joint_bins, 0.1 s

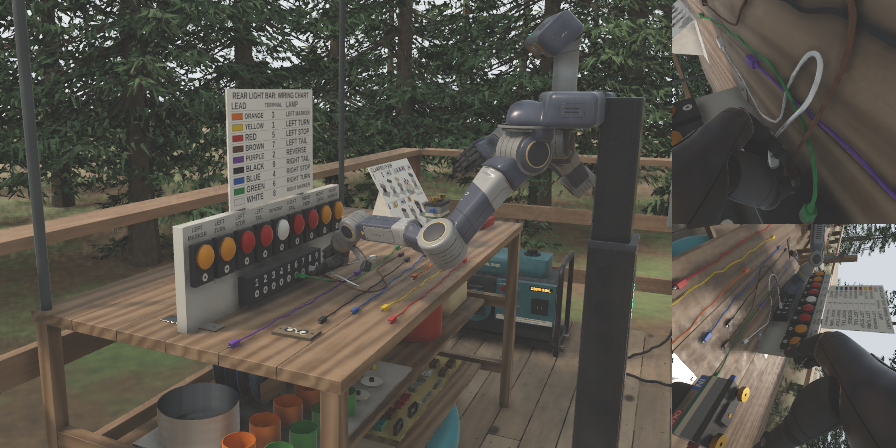R joints 97 63 -53 92 110 -95 -111, 399 -439 289, 71 0 -71, 0 100 0, 96, tips 15 -12 123, 21 106 124, 4 106 125, -13 107 122, -28 104 102. L joints 48 49 -78 71 67 -38 -105, 647 196 44, 79 16 -60, 1 96 26, 2, tips 15 -34 124, 16 -58 125, 7 -45 64, -10 -43 57, -22 -41 52. Torso joints 647. Base. Camera -225 1772 556, 45 -87 -20, -89 -46 0

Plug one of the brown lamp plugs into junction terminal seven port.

128 128 128 128 128 128 128 255 128 128 128 128 128 128 128 128 128 128 128 128 128 128 128 125 129 130 124 130 129 127 0 128 128 128 128 128 128 128 128 128 128 128 128 128 128 128 128 128 128 128
